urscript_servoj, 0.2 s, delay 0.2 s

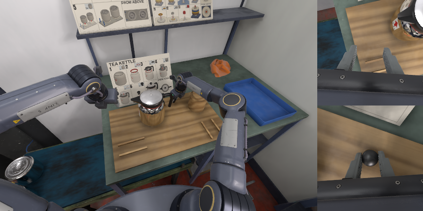R joints 25 71 48 51 117 -63 -15, 697 -242 38, 24 14 -96, 52 -86 0, 30. L joints 28 29 66 101 121 -65 44, 497 122 271, 40 -7 -91, -18 -98 0, 51. Torso joints 587. Base. Head -10 48. Camera 52 -14 720, 66 -12 -74, -18 -98 0
servoj([0.4342, 1.2371, 0.8410, 0.8945, 2.0410, -1.0974, -0.2667]) # right
rq_move(185) # right
servoj([0.4888, 0.5036, 1.1561, 1.7706, 2.1177, -1.1428, 0.7709]) # left
rq_move(137) # left
set_torso([0.587])
set_base([0.000, 0.000, 0.0000])
set_head([-0.1810, 0.8327])

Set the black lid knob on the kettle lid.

servoj([0.4315, 1.2264, 0.8451, 0.8945, 2.0451, -1.1085, -0.2666]) # right
rq_move(204) # right
servoj([0.4845, 0.5051, 1.1538, 1.7686, 2.1157, -1.1458, 0.7725]) # left
set_base([0.000, 0.000, 0.0001])
set_head([-0.1823, 0.8324])
